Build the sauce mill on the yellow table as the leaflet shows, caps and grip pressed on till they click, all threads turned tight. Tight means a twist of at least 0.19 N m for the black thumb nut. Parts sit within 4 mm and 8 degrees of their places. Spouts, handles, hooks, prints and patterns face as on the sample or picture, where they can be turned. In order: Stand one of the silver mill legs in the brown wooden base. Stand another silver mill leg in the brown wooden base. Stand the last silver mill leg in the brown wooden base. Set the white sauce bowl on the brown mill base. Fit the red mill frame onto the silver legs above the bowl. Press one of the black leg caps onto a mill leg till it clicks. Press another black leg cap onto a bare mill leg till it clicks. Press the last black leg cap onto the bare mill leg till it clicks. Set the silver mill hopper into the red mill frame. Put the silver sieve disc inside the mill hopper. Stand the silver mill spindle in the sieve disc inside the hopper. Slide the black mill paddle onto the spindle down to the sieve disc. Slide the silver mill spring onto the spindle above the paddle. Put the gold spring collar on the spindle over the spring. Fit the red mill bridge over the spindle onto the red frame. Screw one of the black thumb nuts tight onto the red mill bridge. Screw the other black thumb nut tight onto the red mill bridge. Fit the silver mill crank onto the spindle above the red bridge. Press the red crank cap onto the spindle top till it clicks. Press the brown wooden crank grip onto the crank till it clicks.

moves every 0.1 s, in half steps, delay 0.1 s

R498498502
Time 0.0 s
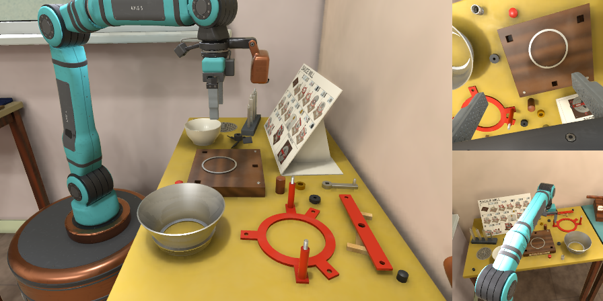C526 R490561425500600500507500600110

E509500
E533500
E567500
E600500
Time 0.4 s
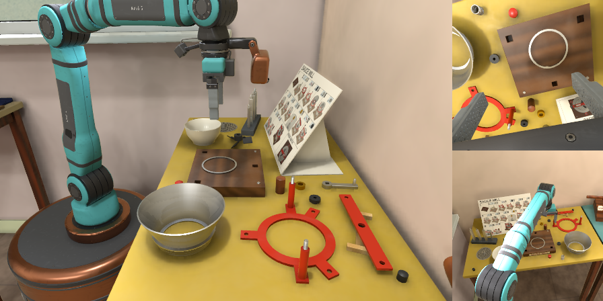C526 R490561425500600500506500600110

E622500
R498496502 E630500
E623500
E600500
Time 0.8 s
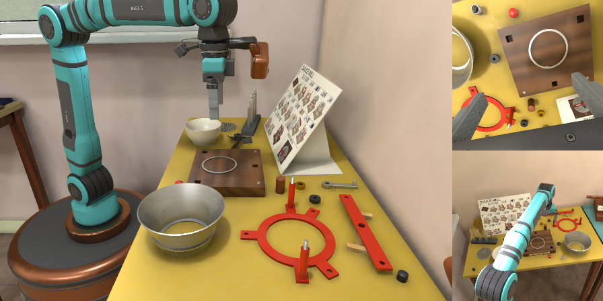C526 R490561425500600500506500600110

E565500
hold
hold
hold
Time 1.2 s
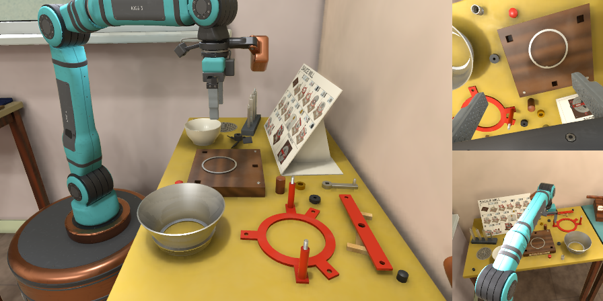C526 R490561425500600500506500600110

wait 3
E499500
E489498
E467494
E437488
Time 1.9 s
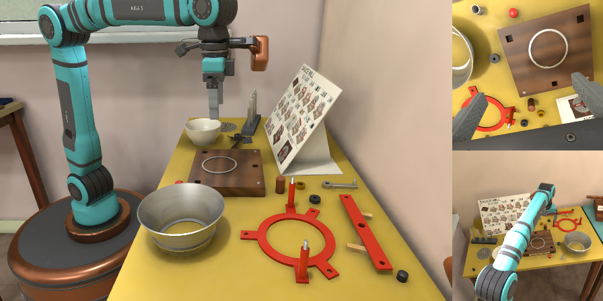C526 R490561425500600500506500600110

E406482
E378476
E357472
E344470
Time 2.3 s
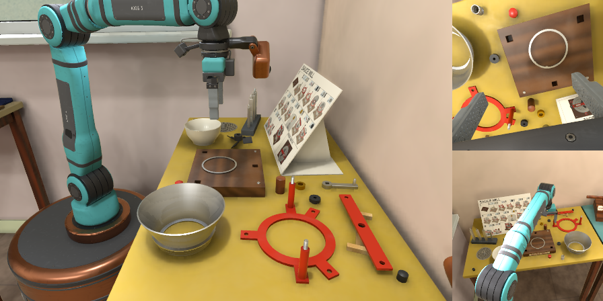C526 R490561425500600500506500600110

E341469
E347470
E363473
E386478
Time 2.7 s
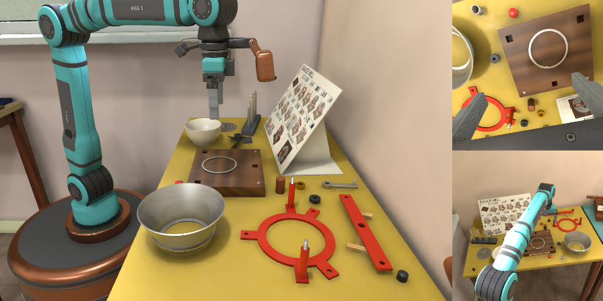C526 R490561425500600500507500600110

E417484
E451490
hold
hold
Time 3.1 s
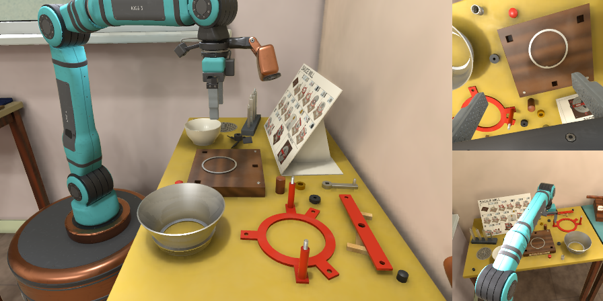C526 R490561425500600500506500600110

hold
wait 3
E502501
E518509
E548523
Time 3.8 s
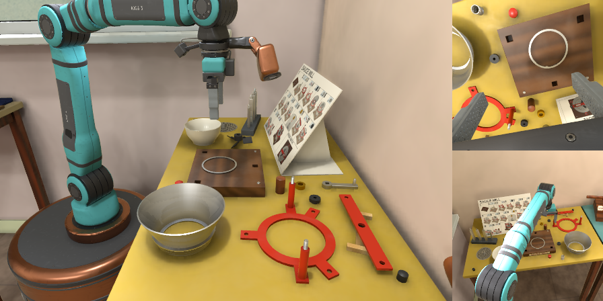C526 R490561425500600500506500600110

E581539
E603549
E607551
E590543
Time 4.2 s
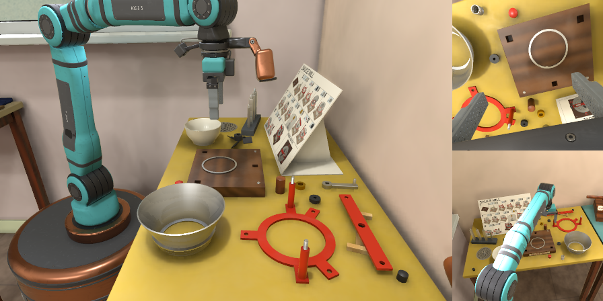C526 R490561425500600500506500600110

E558528
hold
hold
hold
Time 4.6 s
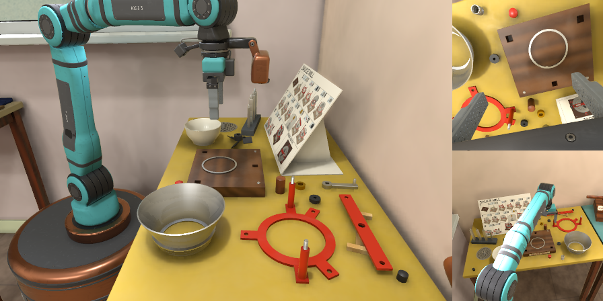C526 R490561425500600500506500600110

hold
hold
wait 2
B498497505
B496492513
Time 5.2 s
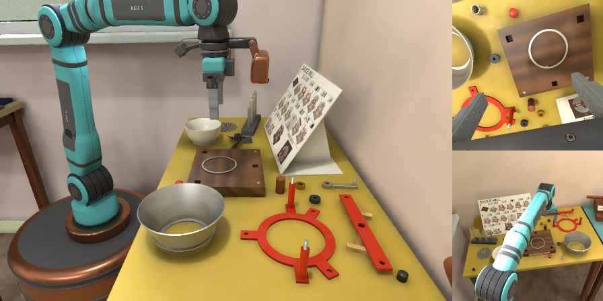C526 R490561426500600500506500600110

B493486523
B490481532
B487475541
B485470549
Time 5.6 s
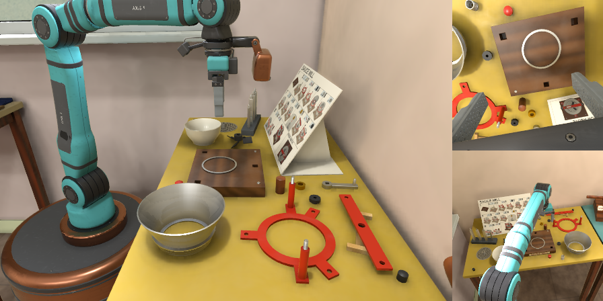C526 R492561434500600500495500600110

B483465556
B481462563
B480458569
B479455573
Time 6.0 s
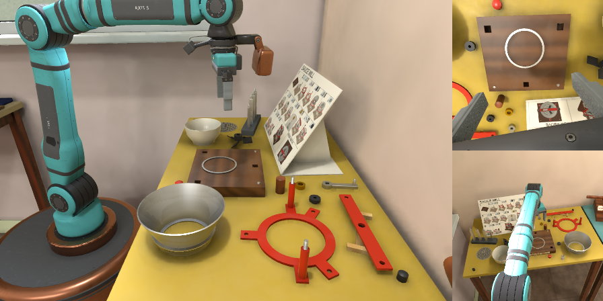C526 R495561445500600500479500598110

B478452577
B477451580
B476450582
B476449582
